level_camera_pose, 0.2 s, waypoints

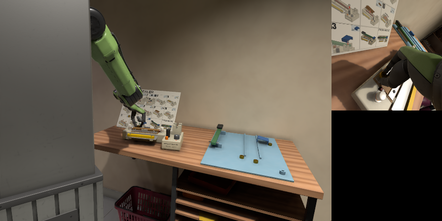R -150 336 1196, 2 100 -5, 98 -1 20, 8, tips 16 29 124, 16 60 126, 6 43 74, -10 40 66. Base. Camera 1235, 1 20 98, 100 -4 0
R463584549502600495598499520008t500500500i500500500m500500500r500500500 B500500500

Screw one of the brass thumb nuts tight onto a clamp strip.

R462584549502600495598499520000t503535485i506470484m500500497r500500497
